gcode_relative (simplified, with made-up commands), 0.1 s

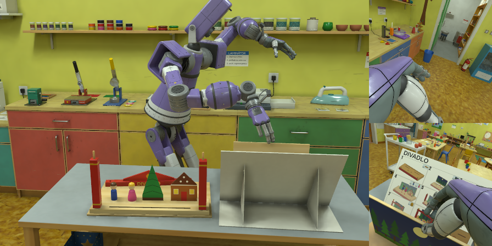R 631 -334 236, 32 11 -94, 52 -85 8, 17, tips 15 31 125, 24 63 125, 6 63 126, -10 41 65. L 477 246 513, 64 -40 -65, -53 -85 0, 96, tips 15 12 123, 21 -106 124, 4 -106 125, -13 -107 122. Base. Camera 1143 -1736 704, -53 81 -27, 84 55 0

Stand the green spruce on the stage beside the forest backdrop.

T1 G91 G1 X-6.7 Y-13.4 Z6.6 A-0.9 B-2.1 C2.2 S23.7
